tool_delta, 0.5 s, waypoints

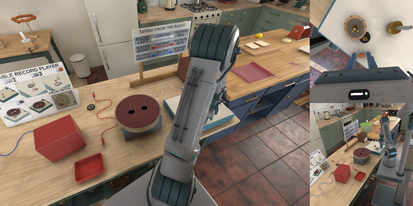R 283 658 486, 1 100 0, 30 0 95, 32. Base. Camera 734, 0 73 68, 100 0 0

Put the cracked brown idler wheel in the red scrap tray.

R532497447500500500534 B500500500
